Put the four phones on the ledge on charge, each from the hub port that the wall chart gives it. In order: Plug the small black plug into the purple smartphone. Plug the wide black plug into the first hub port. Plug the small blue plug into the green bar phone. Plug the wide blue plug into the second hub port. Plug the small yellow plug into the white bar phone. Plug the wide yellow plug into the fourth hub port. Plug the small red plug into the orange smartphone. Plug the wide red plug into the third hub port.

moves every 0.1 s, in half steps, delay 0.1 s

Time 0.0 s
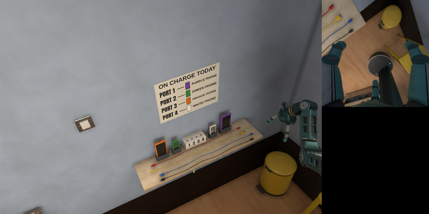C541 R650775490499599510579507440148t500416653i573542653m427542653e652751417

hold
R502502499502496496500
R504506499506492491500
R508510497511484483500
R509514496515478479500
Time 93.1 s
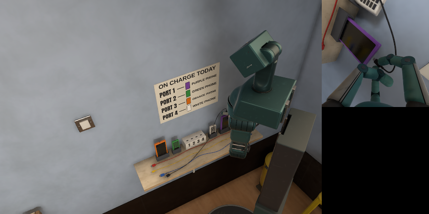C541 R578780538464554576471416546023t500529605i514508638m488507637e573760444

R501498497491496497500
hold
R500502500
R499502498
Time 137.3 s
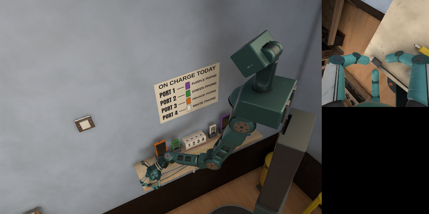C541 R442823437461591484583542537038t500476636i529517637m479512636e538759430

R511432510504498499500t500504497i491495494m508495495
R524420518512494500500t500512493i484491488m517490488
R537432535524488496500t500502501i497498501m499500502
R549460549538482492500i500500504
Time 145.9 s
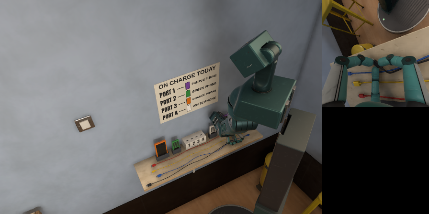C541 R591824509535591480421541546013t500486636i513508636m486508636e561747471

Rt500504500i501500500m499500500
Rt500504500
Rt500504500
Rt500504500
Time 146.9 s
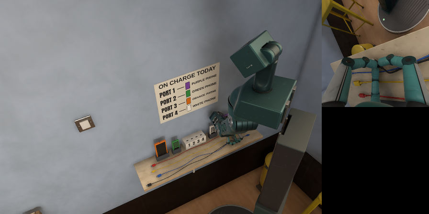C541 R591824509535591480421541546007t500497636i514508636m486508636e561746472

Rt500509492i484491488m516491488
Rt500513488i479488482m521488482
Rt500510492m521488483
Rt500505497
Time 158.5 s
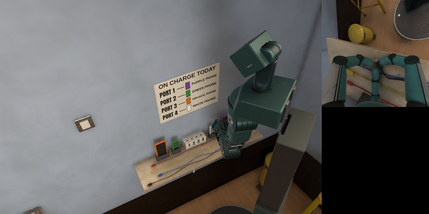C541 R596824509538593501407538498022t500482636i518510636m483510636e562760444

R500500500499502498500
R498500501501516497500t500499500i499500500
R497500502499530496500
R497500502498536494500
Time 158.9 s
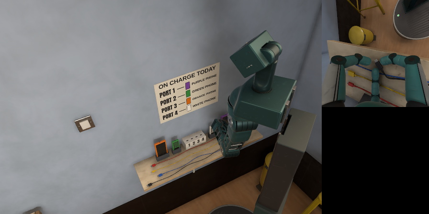C541 R595824509539592499408539505024t500480636i518510637m482510636e562760446

R498502501498534494500
R497500499499522496500
R499500498m500500501
hold
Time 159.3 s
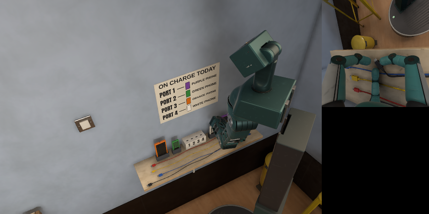C541 R595824509541591490412543522024t500480636i517510637m482510636e561755457

hold
hold
hold
R498502501500514500500
R496502501500526500500
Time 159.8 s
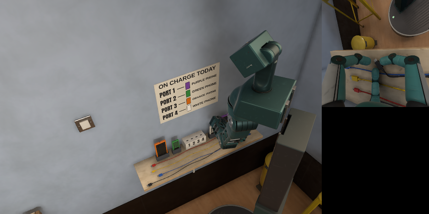C541 R595824509541591490412542522024t500480636i517510637m482510637e561755457

R494502502500532500500
R494500502498530501500
R496500501498520501500m499500500
hold
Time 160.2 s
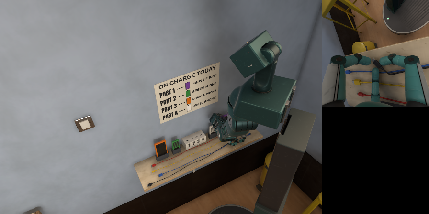C541 R594824509538591482418542540023t500480636i517510636m483510636e561749467

hold
hold
R498502501500510500500t500505500i496498500m504498500
R499502503500518500500e502458551
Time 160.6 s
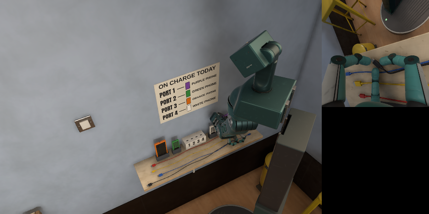C541 R593824509537591481420542542023t500480636i517510636m483510636e561748469

R499502503500514500500t500505500i496498500
Rt500504500i496498500m504498500
Rt500504500i496498500m504498500
Rt500504500i500500499m499500500
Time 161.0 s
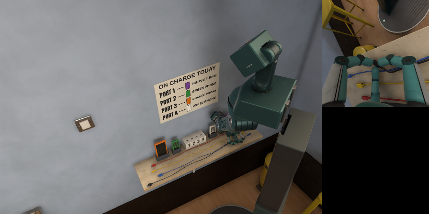C541 R593824509536591478424542549013t500486636i513508637m486508636e562742476

Rt500504500i500500499
Rt500504500
Rt500504500
Rt500504500
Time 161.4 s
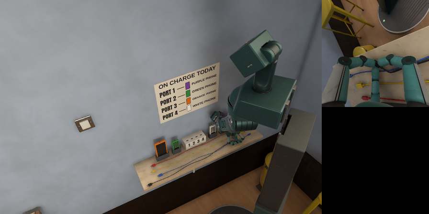C541 R593824509536591478424542549010t500491636i513508636m486508636e562742476

Rt500504500
Rt500504500
Rt500504500
R501502504t500504500
Rt500504497i493496495m507496496
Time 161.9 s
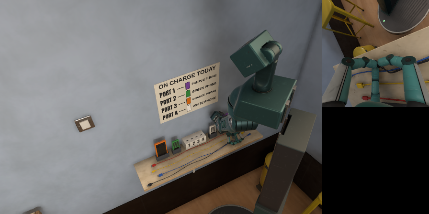C541 R593824509536591477424542549007t500496636i513508636m486508636e562743476

R501502504t500509492i485491488m515491489
Rt500513489i479488482m520488483
Rt500510492
Rt500505497m521488483
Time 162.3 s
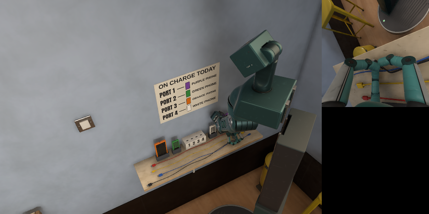C541 R593824509536591477424542549007t500505629i513508636m487508636e562743476

Rt500501501i478487481m522488482
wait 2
R499502503t500501500i477487481
hold
R499498503
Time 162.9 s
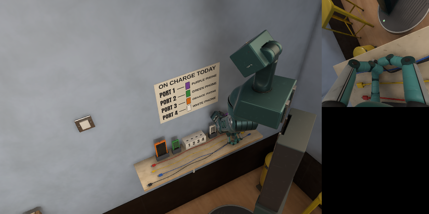C541 R593824509536591477424542549011t500510627i513508637m487508636e562743476

R501496502m522487481
R501496502i477487480
Rm523487480
R500498500
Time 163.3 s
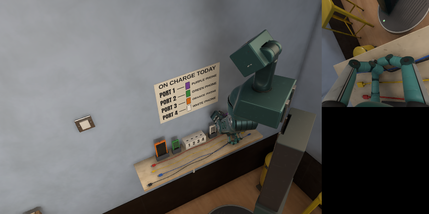C541 R593823509536591477424542549011t500511626i512507638m486508638e562744474

Ri478487479
hold
hold
hold
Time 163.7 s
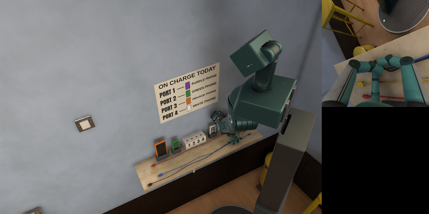C541 R593823509536591478424542549010t500511626i511506637m485508639e562744474

Rm524486477
Ri481489483
Rt500508496m525486475
Rt500513488i488493492m516491487
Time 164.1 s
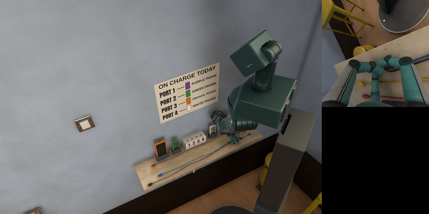C541 R593823509536591478424542549008t500512624i508505634m486508640e562744474

Rt500513488
Rt500511487i490494495m514492487
Ri491495496
Ri493496498m513492488
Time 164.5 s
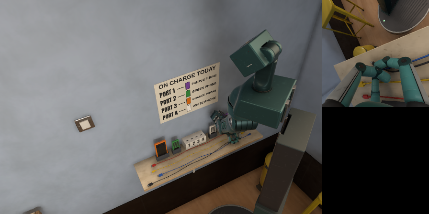C541 R593823509536591478424542549013t500527609i503502630m489507640e562744474

Ri499499502m511493489
hold
hold
hold
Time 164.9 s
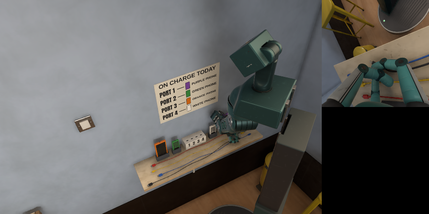C541 R593823509536591478424542549011t500530605i500500627m490506639e562744474

R495486503t500500504i500500502m506497495
R490472507t500500501i500500501m501499499
R490470507t500499502i501500500m499500500
R492476503t500498500i501501499m499501499
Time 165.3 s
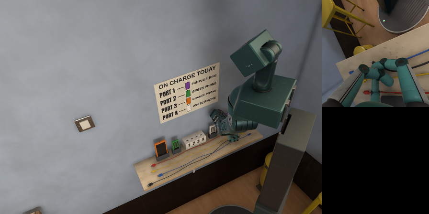C541 R592820510536591478424542549012t500530606i500500628m489506640e561745472

Rt500497502i502501499m498501499
Rt500491507i505503501m497502499
R500500500t500474521i511507505m494503499
Rt500465525i517510506m491505498
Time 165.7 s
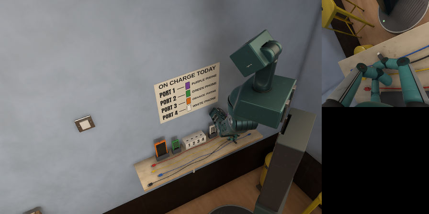C541 R591817510536591478424542549013t500525608i504502630m487508639e561746471

Rt500467520i513508504m493504498
Rt500479512i507504503m497502499
Rt500485506i502501502m501500500
Rt500491503
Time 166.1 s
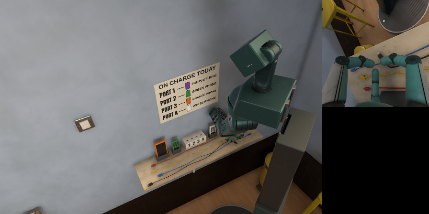C541 R591817510536591478424542549022t500487634i519511636m480512637e561746471

Rt500494501
Rt500497501
hold
hold
R501502497502504503500
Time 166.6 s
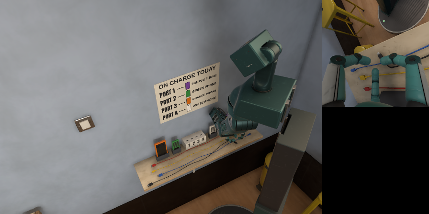C541 R591817510536591478424542549026t500479636i519511636m481511637e561746471

R502506496504506507500
R503510493508508512500
R502512492511510514500
R501512490511512514500
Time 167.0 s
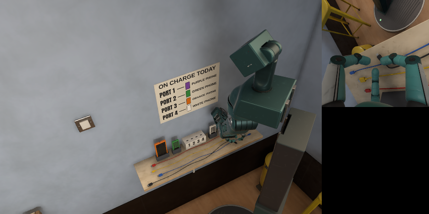C541 R591819509529594480424535554026t500479637i519511636m481511637e563748469

R502512492510512512500
R501514494508510512500
R501518494507508510500
R501518497
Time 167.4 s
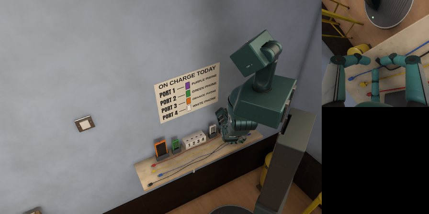C541 R591822508519597485426524562026t500479637i519511636m481511637e565750465

R501516497
R500510500
hold
hold
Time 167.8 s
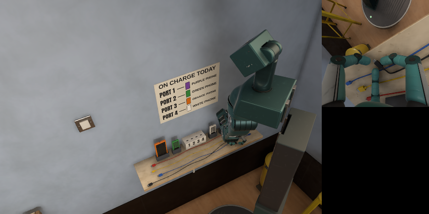C541 R591825508518597485426523563026t500479637i519511636m482511637e566750465

hold
R499502498t500505500i496498500m505497500
R496502498
Rt500505500i496498500
R499502498t500500499i499499499m501499499
Rt500502498i496498497m504498497
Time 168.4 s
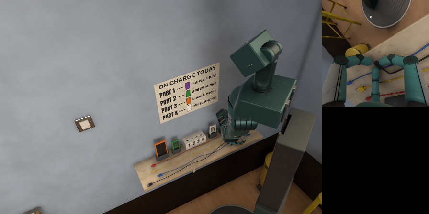C541 R591825508518597485426523563017t500484637i515509636m486508637e566751465

R502500499500498500500t500499500i499500500m501499500
R506500501498488497500t500502499i497498498m504498498
R508498502496474493500t500504498i494496496m507496496
R509498503495468492500t500506497i492495495m508495495
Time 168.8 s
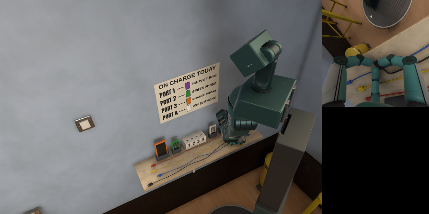C541 R592825508519597486424524561015t500484635i514508636m487507636e566751464

R509498503495468492500
R509498503496468493500i491495495m508495495
R511500502497468492500t500496504i498499501m500500501
R510500505498468489500i498499500
